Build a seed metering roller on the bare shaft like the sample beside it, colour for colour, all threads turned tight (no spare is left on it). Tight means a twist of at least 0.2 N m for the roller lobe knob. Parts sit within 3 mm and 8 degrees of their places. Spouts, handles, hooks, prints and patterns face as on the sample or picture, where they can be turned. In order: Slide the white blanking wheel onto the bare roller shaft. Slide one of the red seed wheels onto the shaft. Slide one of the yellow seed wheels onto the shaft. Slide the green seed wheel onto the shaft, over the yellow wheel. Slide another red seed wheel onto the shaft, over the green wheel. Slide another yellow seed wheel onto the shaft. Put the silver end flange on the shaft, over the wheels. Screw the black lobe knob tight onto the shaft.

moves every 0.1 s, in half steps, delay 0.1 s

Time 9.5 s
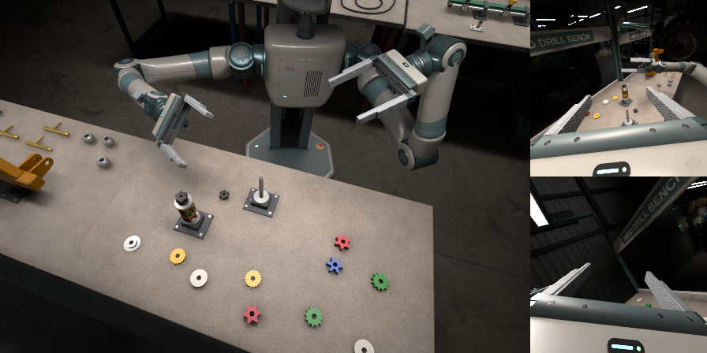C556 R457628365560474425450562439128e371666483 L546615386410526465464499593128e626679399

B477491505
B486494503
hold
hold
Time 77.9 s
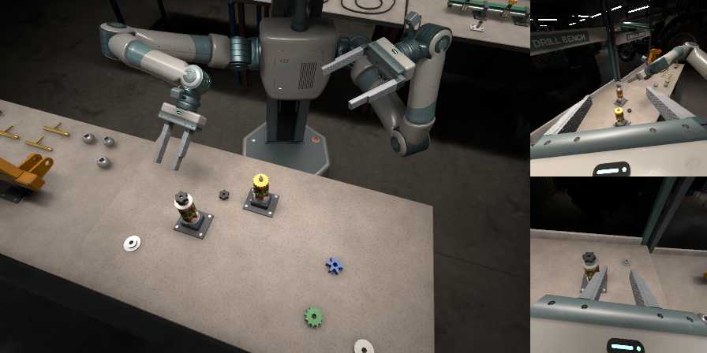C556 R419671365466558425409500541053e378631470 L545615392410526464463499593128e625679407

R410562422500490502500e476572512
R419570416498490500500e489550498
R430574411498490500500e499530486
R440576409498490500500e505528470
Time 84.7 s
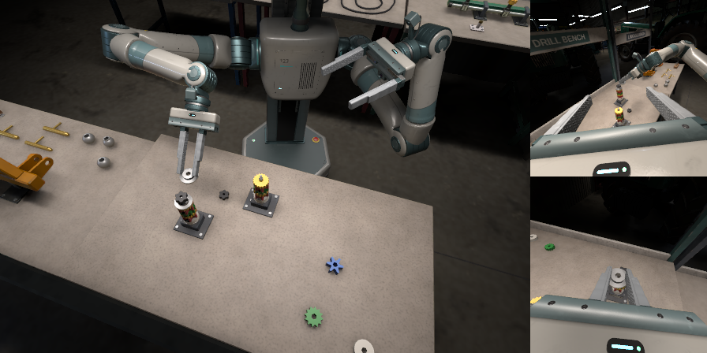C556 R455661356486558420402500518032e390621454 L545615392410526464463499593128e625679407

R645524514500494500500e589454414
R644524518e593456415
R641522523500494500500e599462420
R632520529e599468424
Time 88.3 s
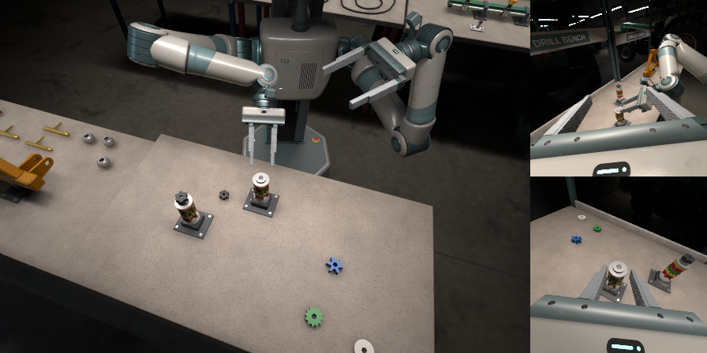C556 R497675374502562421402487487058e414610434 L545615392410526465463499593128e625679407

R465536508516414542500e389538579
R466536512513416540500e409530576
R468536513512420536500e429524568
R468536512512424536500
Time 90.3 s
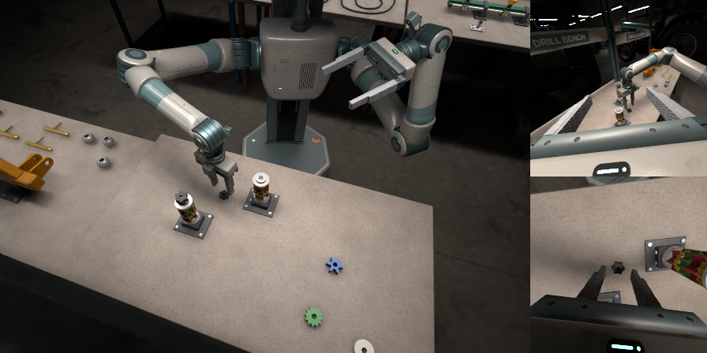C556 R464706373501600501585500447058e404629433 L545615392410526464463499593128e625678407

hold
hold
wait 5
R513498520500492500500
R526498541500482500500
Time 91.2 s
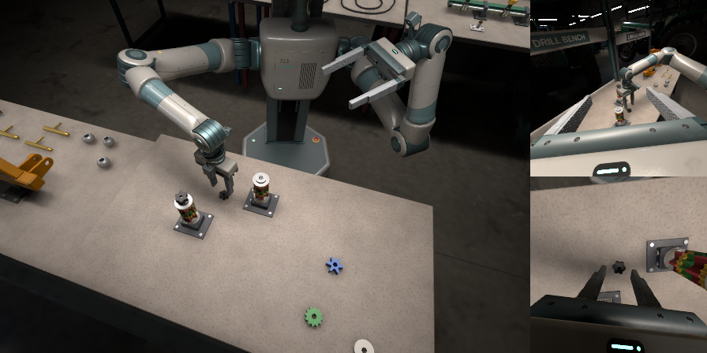C556 R464706373501600501586500448058e403629433 L545615392410526464463499593128e625678407

R543498562500470500500
R555498569500462500500
R563498561500456500500
R568498544500454500500e530488479
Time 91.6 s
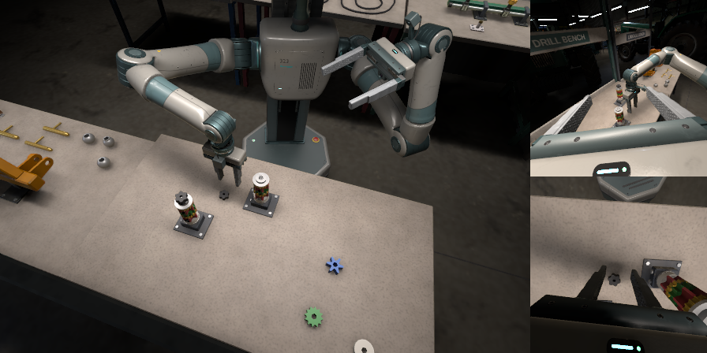C556 R474706385500600500595500470058e404628433 L545615392410526465463499593128e625678407

R569498523500454500500
R570498502500454500500
R569498480500454500500
R569498462500454500500
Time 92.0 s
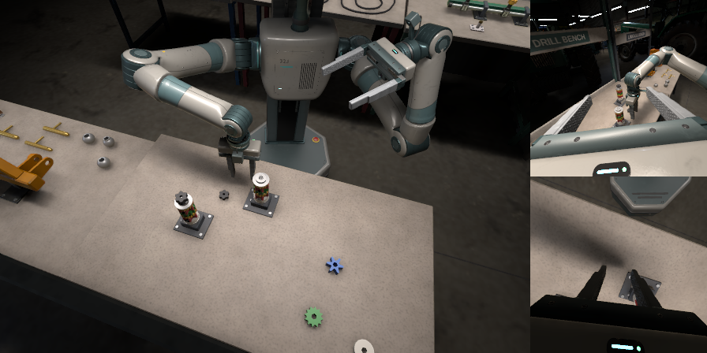C556 R485706384500600500600500496058e411627427 L545615392410526464463499593128e625679407

R562498449500458500500
R555498444500464500500
R541498454500474500500
R527498465498482500500
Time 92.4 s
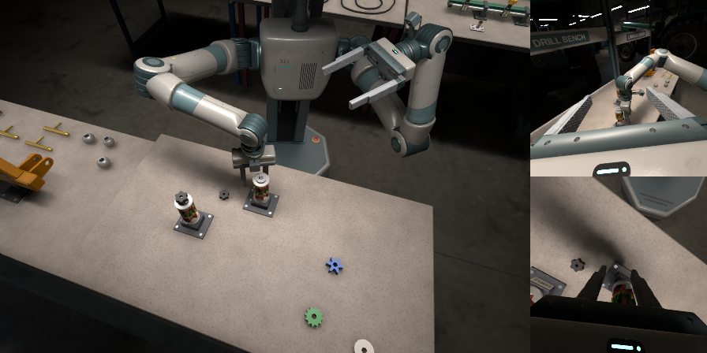C556 R494706375499600501599500516058e421628419 L545615392410526464463499593128e625678407

R514498482
hold
hold
R500498500
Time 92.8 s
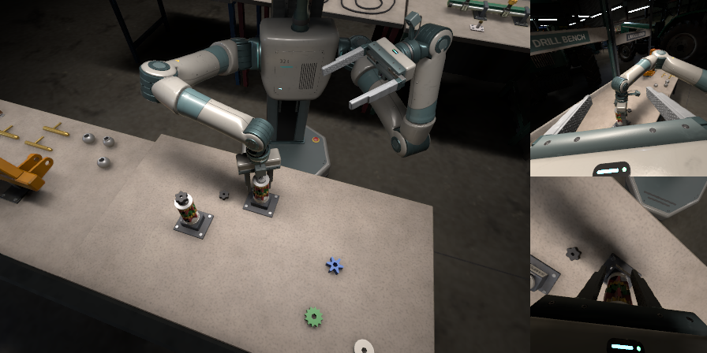C556 R495706373499600500598501519058e424629418 L545615392410526464463499593128e625678407

hold
hold
hold
hold
R498498500
hold
hold
hold
R500498502
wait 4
R517488512e514488497
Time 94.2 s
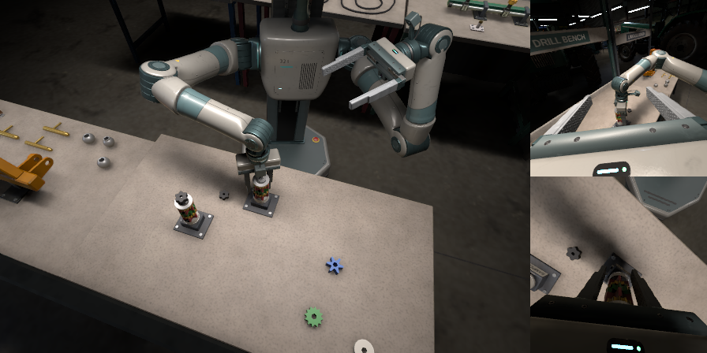C556 R495706373499600500598501519058e423629418 L545615392410526464463499593128e625678407

R534478525e523480495
R558462540e536466494
R565454551500502500500
R532456552500512500500
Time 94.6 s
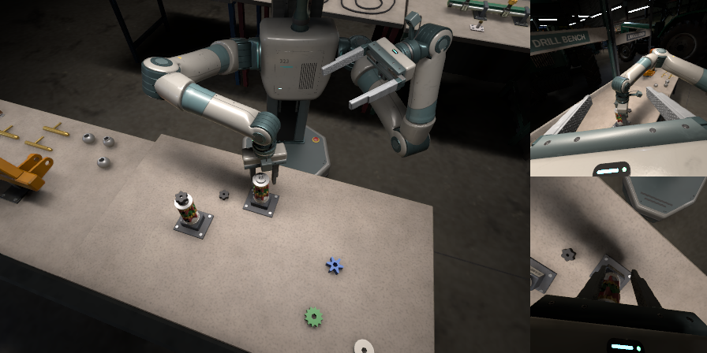C556 R503701378499600500598501519058e428624418 L545615392410526464463499593128e625678407

R486464546502526500500
R442478534502536498500
R419486523502542498500
R408496511502544500500e430504543
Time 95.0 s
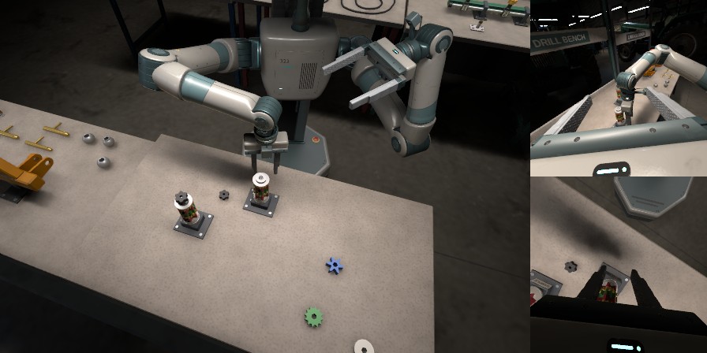C556 R497696385500600500600500501058e421621423 L545615392410526465463499593128e625679407

R405502499500546500500e436506541
R407510489500546500500e443512538
R409520478500546500500e448522531
R410526465500544500500e458526522
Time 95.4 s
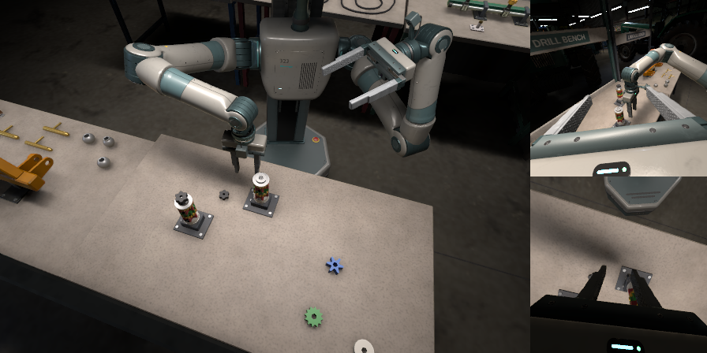C556 R481698383501600500597500474058e410622430 L545615392410526464463499593128e625679407

R412532457500542502500
R424532454500538502500
R437530457500532502500
R455522465500522500500
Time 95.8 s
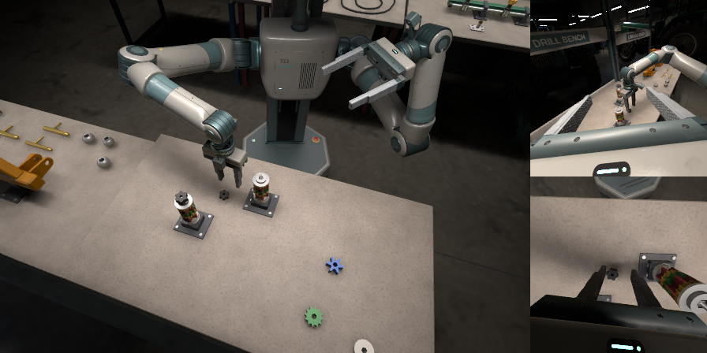C556 R467704375500600501587500451058e405627432 L545615392410526464463499593128e625679407

R470516476498514500500
R485508487498508500500
hold
hold
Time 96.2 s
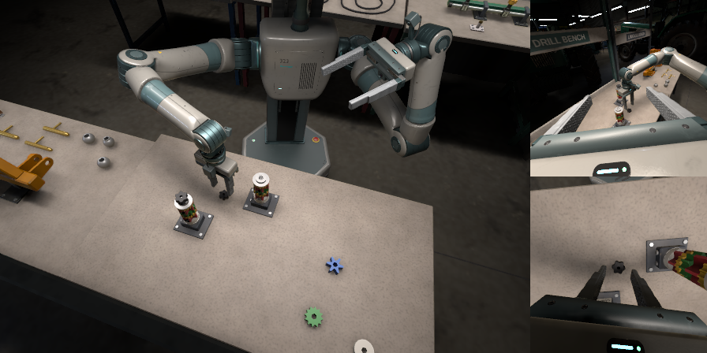C556 R464706372500600501585500447058e404629432 L545615392410526464463499593128e625678407

R500498502
hold
hold
hold
hold
R502498502
hold
hold
R502498502
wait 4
R500516502
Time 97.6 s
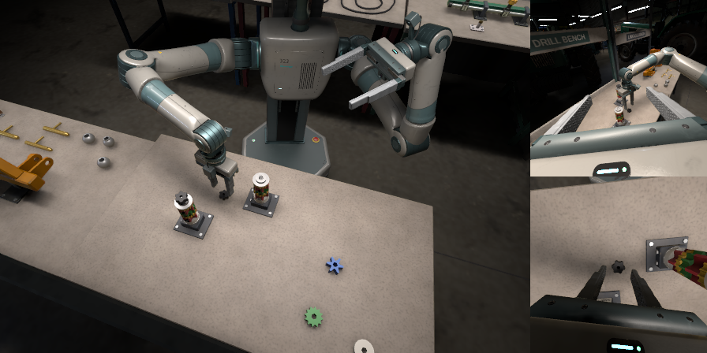C556 R464706372500600500585500447058e404629432 L545615392410526464463499593128e625678407

R500534502
R500546502
R500546502e504518489
R500540502
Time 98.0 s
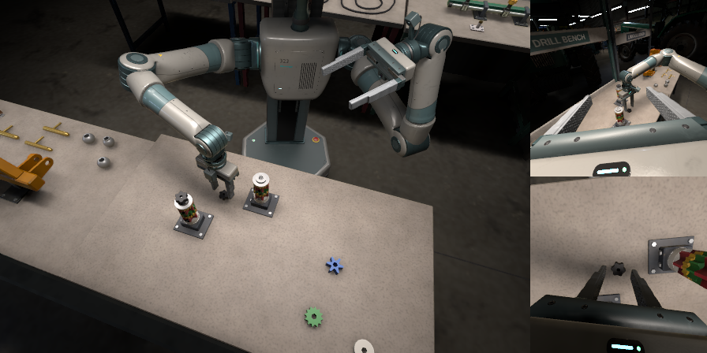C556 R464714372500600501585500447058e404632431 L545615392410526464463499593128e625678407

R500530502
R500518502
hold
hold
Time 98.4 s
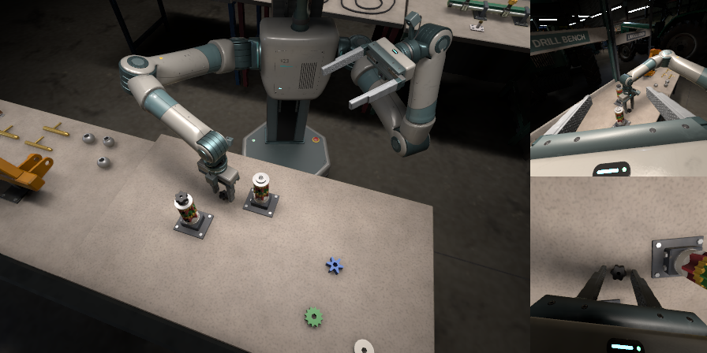C556 R464717372500600500585500447058e404633431 L545615392410526464463499593128e625678407

R500498502500500500472
hold
hold
hold
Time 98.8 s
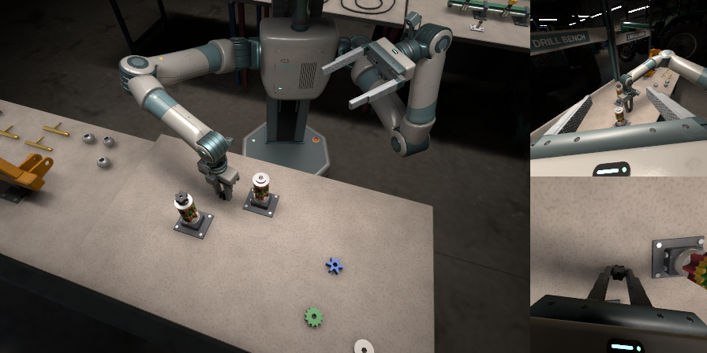C556 R464717372500600501585500447036e404633431 L545615392410526464463499593128e625678407

hold
R502498502500500500492
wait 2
R500476502
R502452502500494500500
R506416501500474500500
R515394501500450502500e519458502
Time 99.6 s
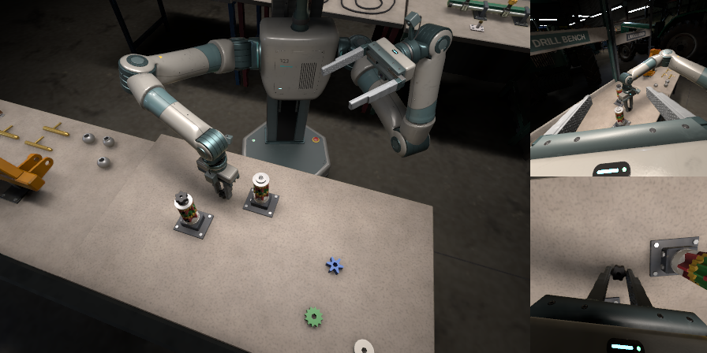C556 R464711372500600501587500451036e404631431 L545615392410526464463499593128e625678407

R526378498500434502500e528452498
R538376495500428502500e539450491
R546374494500426500500e544452486
R550378493500424500500e549454483
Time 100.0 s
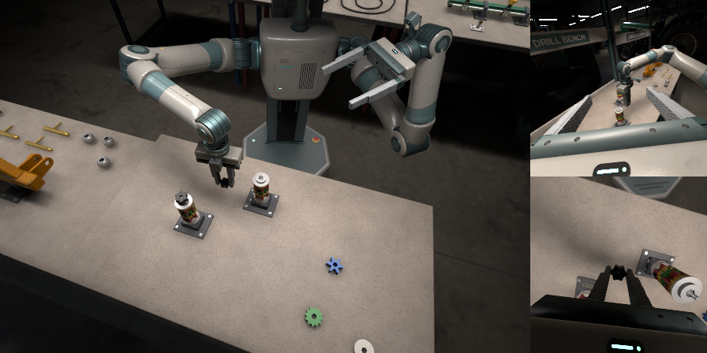C556 R470690371500600501599500489036e409623431 L545615392410526464463499593128e625678407

R559384490500420500500e558458476
R572396490500416500500e569464470
R589422486500416500500e579474459
R599448483500420500500e584484454
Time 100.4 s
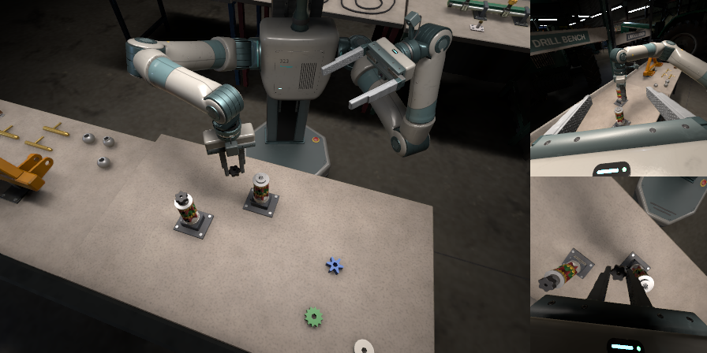C556 R481672369500600501593500536036e419616427 L545615392410526464463499593128e625679407

R595476484498432500500e578496455
R581494487498446500500e565504462
R560504492498462500500e547508473
R542504494500474498500e534506480
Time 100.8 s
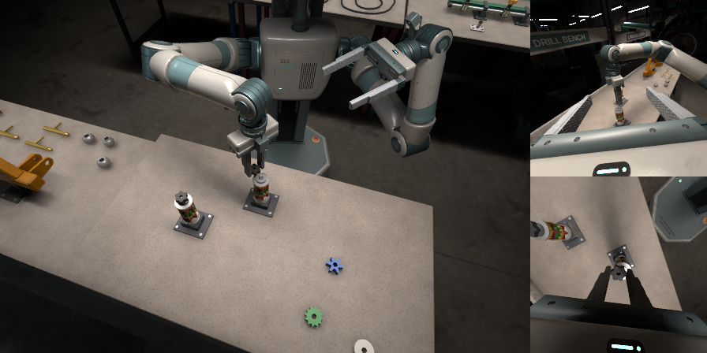C556 R495670366499600500575501566036e431615420 L545615392410526464463499593128e625678407

Re520506487
R510500500
hold
hold
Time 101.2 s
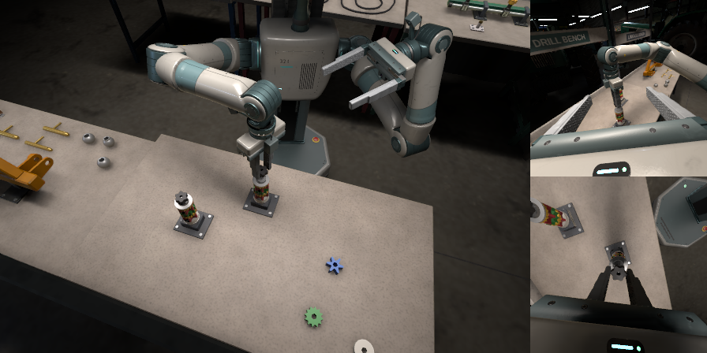C556 R498671366500600500571500570036e433615419 L545615392410526464463499593128e625678407

hold
hold
hold
R498498502
hold
R498498502
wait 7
R497506503
R495512505
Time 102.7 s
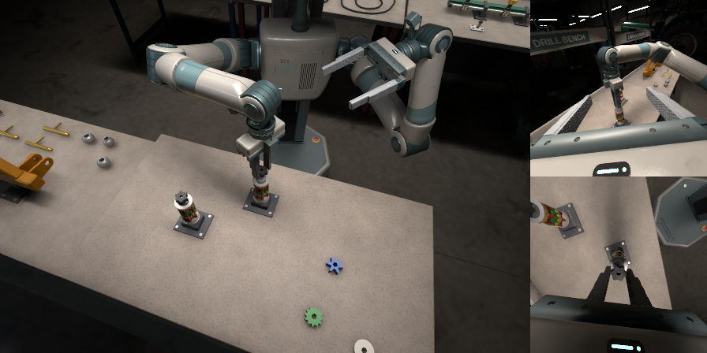C556 R498671366500600500571500570036e433616419 L545615392410526464463499593128e625678407

R495516505
R497514503
R498514502
R500512502
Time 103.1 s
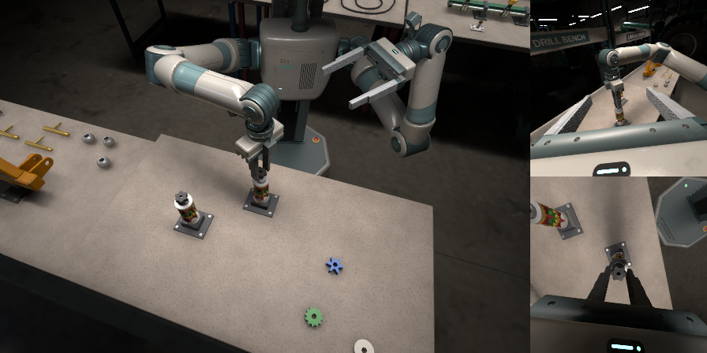C556 R497674366500600500571500570036e431617419 L545615392410526464463499593128e625678407

R500512502
R500510502500504500500
R498506502500532502500
R498504502500566500500e507486503
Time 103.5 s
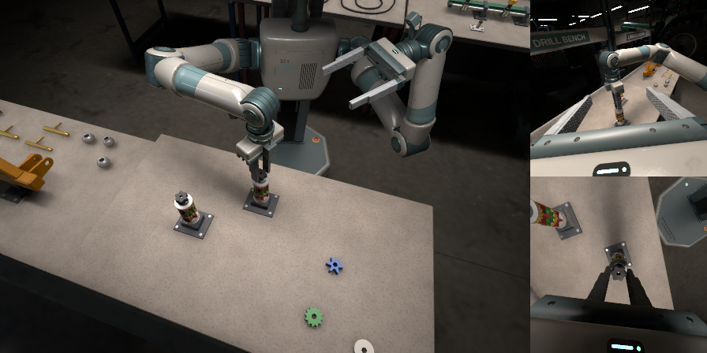C556 R497675366500600500577500563036e431618419 L545615392410526464463499593128e625678407

R498504502500590500500
R498504502500594500500
R498504502500570502500
hold
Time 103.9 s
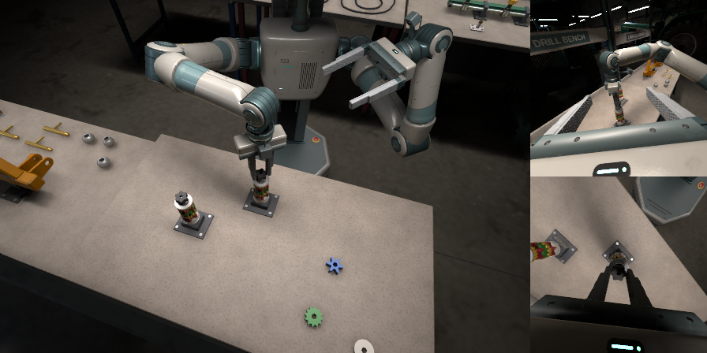C556 R497675366500600500598500521036e432614420 L545615392410526464463499593128e625679407

hold
R498504502500504500500
hold
hold
R498504502500526500500
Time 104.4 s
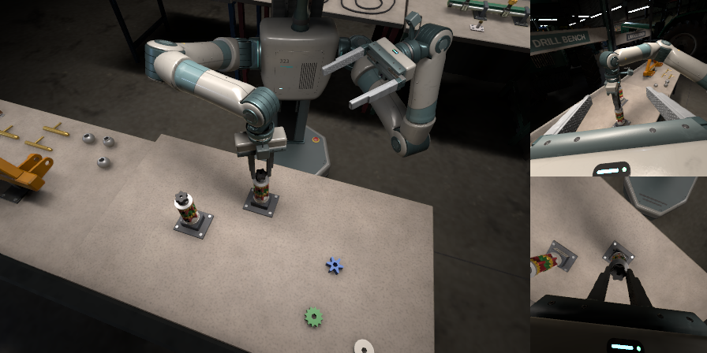C556 R497675366500600500598500518036e432614420 L545615392410526464463499593128e625679407

R498504502500554500500
R498504502500590502500e512482506
R498504502500616502500
R498504502500632500500e515468511
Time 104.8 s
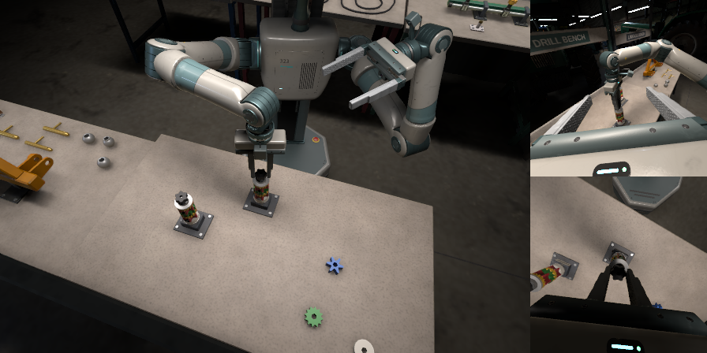C556 R497675366500600500599500485036e433611421 L545615392410526464463499593128e625679407

R498504502500638500500
R498504502500640502500
R498504502500640502500e522466514
R498504502500642502500
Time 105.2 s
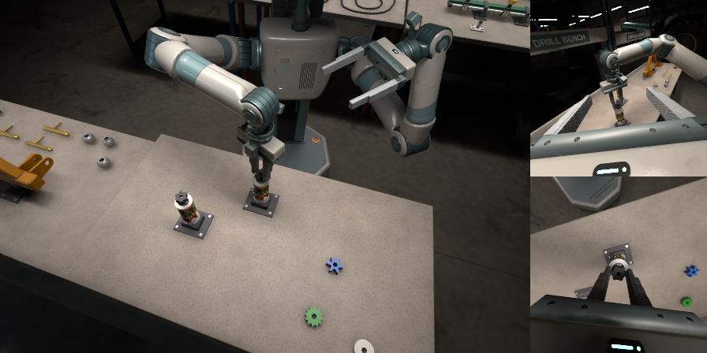C556 R498675366500600500558500419036e435606424 L545615392410526464463499593128e625679407

R498504502500642502500
R498504502500642500500e526464515
R498504502500640500500
R498504502500640502500
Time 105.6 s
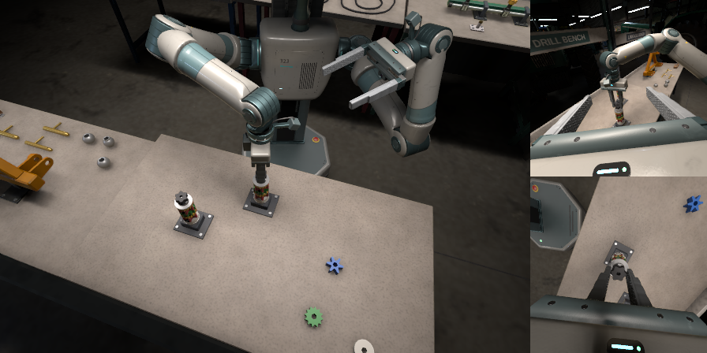C556 R498675366500600500481500402036e438599427 L545615392410526464463499593128e625679407

R498504502500642502500e537462516
R498504502500642500500
R498502502500642500500e543460519
R498502502500640502500
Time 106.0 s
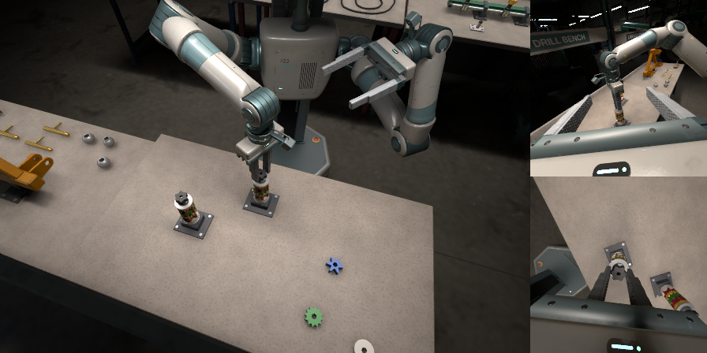C556 R497675366500600500410500456036e444592431 L545615392410526464463499593128e625679407

R498502502500640502500
R498502502500642500500e556462520
R498502502500642500500
R498502502500642500500e546476512
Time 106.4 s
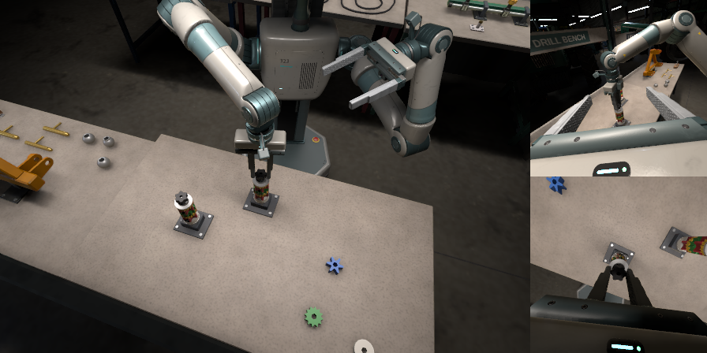C556 R497675366500600500403500525036e452585435 L545615392410526464463499593128e625679407

R498502502500640500500e525490502
R498502502500640500500e511500495
R498502502500642500500e505504495
R498502502500642500500e503506493
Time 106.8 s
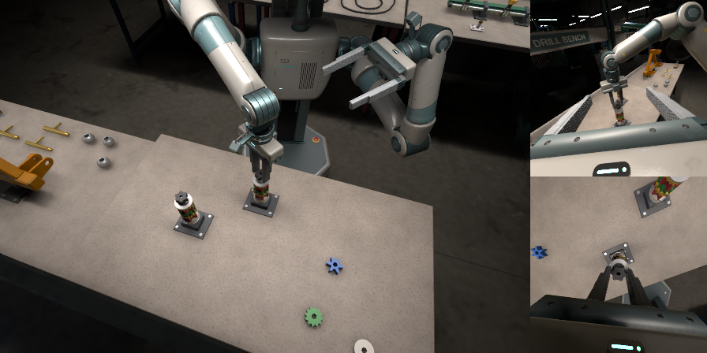C556 R497675366500600500452500588036e455583436 L545615392410526464463499593128e625679407

R498502502500638500500e500508492
R498502502500620500500e491514488
R498502502500596500500e479520482
R498502502500562500500e475522481
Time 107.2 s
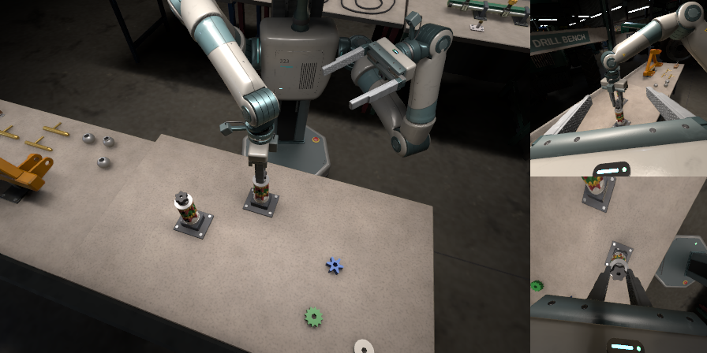C556 R497675366500600500532500595036e453584436 L545615392410526464463499593128e625679407

R498502502500532500512
Re484520485
hold
Re489516488
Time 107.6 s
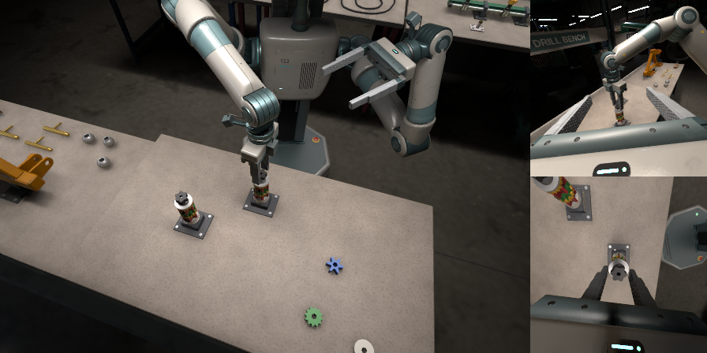C556 R497676366500600500545500590048e450587434 L545615392410526464463499593128e625679407

hold
hold
hold
hold
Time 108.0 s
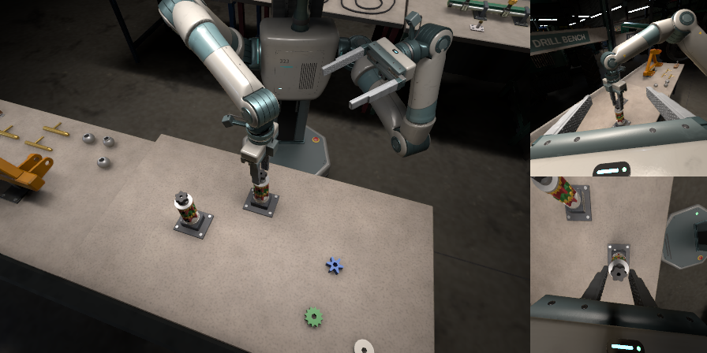C556 R497676366500600500544500590048e449587434 L545615392410526464463499593128e625678407

hold
R500498502500476500500e475530479
R500498502500448500500e451554466
R498500502500412500500
R498500500500386500500
R500498502500370500500
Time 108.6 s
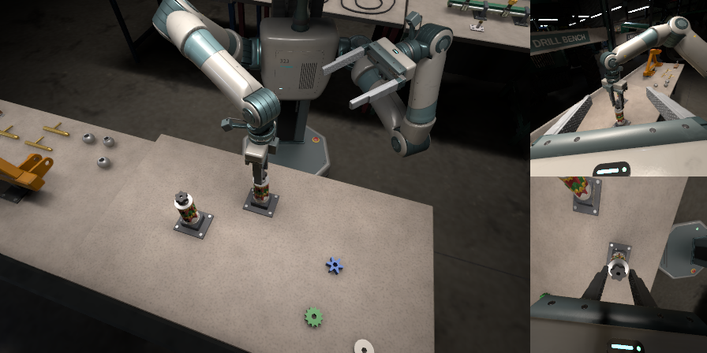C556 R497676366500600500513500599048e441595429 L545615392410526464463499593128e625678407

R500498502500364500500
R500498502500362500500
R498498502500360500500
R500498502500360500500
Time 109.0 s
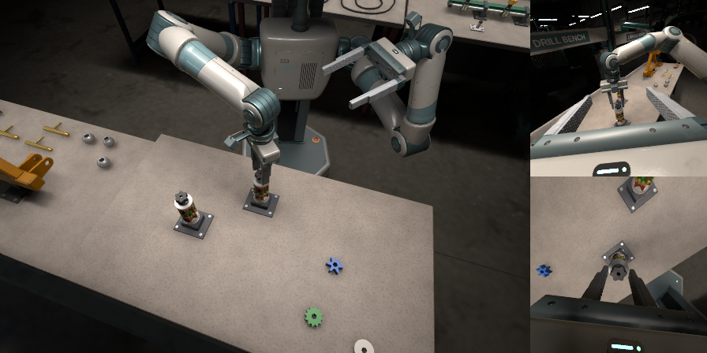C556 R497676366499600500431500572048e436603426 L545615392410526464463499593128e625678407

R500498502500362500500
R500500502502362500500e489538480
R498498502502362500500
R498498502502364500500
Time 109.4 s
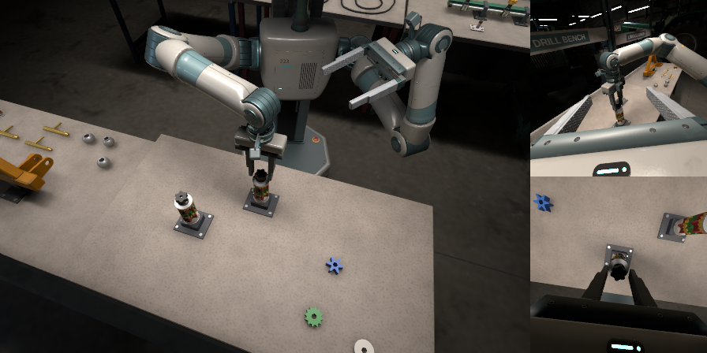C556 R497676366499600500400499499048e434609423 L545615392410526464463499593128e625678407

R500498502500366500500e494528485
R500500502500366500500e497522488
R500500502500364500500
R500498502500362500500
